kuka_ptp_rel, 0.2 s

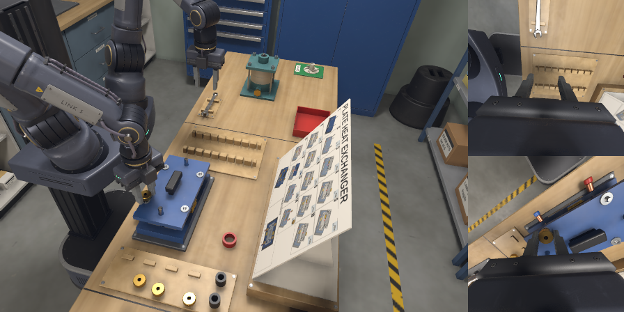R joints 38 11 36 125 -36 51 -132, 339 -267 109, 0 -1 -100, 45 90 0, 29. L joints -41 12 -24 111 -16 65 115, 371 155 202, 0 0 -100, 100 0 0, 50. Torso joints 482. Base. Camera 668 -753 756, -15 72 -67, 97 24 4

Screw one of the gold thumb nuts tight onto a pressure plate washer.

R: PTP_REL {A1 -3.17, A2 -0.25, A3 -3.51, A4 -0.14, A5 0.83, A6 -0.25, A7 23.42}
R: GRIP(0.8)
L: PTP_REL {A1 0.03, A2 0.04, A3 -0.01, A4 -0.04, A5 0.02, A6 0.00, A7 -0.05}
